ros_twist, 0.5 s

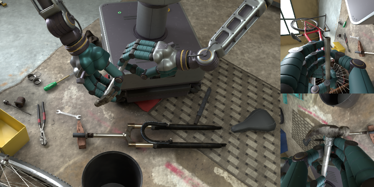R 564 -299 449, 22 49 -84, -32 -78 -54, 0, tips 0 -12 229, 37 -2 232, 0 10 236, -37 -4 231. L 430 -219 473, -45 -82 -36, 21 30 -93, 16, tips 0 25 231, 37 -21 235, 0 -20 235, -37 -20 234. Camera 1372 -421 1402, -62 18 -76, 20 98 7

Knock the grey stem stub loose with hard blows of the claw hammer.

right_twist: {linear: {x: -0.001, y: -0.001, z: 0.002}, angular: {x: 0.03, y: -0.02, z: 0.00}}
right_gripper: {position: 0.000}
right_thumb: {thumb_x: 0.000, thumb_y: 0.000, thumb_z: 0.000}
right_index: {index_x: 0.000, index_y: 0.000, index_z: 0.000}
right_middle: {middle_x: 0.000, middle_y: 0.000, middle_z: 0.000}
right_ring: {ring_x: 0.000, ring_y: 0.000, ring_z: 0.000}
left_twist: {linear: {x: -0.002, y: 0.000, z: 0.000}, angular: {x: -0.07, y: 0.05, z: 0.01}}
left_gripper: {position: 0.001}
left_thumb: {thumb_x: 0.000, thumb_y: 0.000, thumb_z: 0.000}
left_index: {index_x: 0.000, index_y: 0.000, index_z: 0.000}
left_middle: {middle_x: 0.000, middle_y: 0.000, middle_z: 0.000}
left_ring: {ring_x: 0.000, ring_y: 0.000, ring_z: 0.000}
